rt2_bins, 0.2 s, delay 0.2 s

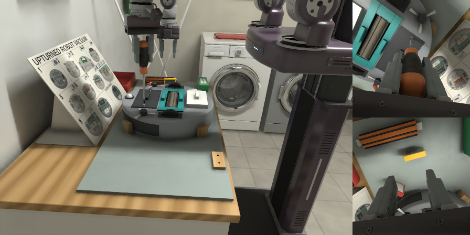R 459 -214 172, 0 0 -100, -100 2 0, 46. L 511 152 245, 0 0 -100, 92 40 0, 30. Base. Camera 386 914 436, 2 -89 -46, -100 -4 3

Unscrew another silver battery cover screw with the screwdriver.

0 128 128 128 128 128 128 129 128 129 128 128 128 37 199 128 128 128
